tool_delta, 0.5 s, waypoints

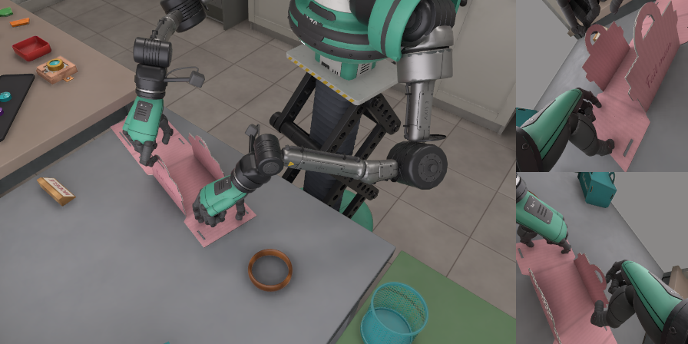R -219 653 664, 7 98 17, -36 18 -91, 22, tips 16 21 107, 16 73 108, 6 44 75, -10 40 66, -21 39 59. L -86 747 556, 0 100 0, 99 0 12, 45, tips 12 -6 123, 15 -89 123, 6 -43 74, -10 -40 67, -21 -39 59. Base. Camera 762, 0 73 68, 100 0 0

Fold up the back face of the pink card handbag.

R505453554488499487500t500500500i500499500m500500500r500500500l500500500 L500502512501500500497t501497501i500501500m500500500r499500500l500500500 B500500500
